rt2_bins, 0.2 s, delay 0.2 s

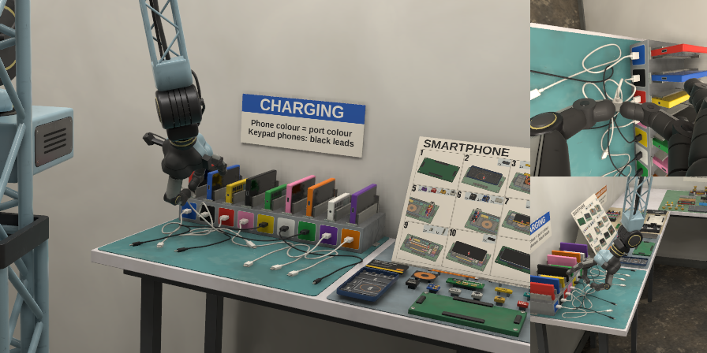R 705 -194 113, 63 3 -78, 73 -38 57, 5, tips 0 -16 158, 30 95 176, 0 12 160, -30 95 176. Camera -938 -542 495, 97 10 -20, 12 -99 5

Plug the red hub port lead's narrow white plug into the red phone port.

0 142 135 128 126 94 171 255 128 128 128 128 128 128 128 128 128 128 128 128
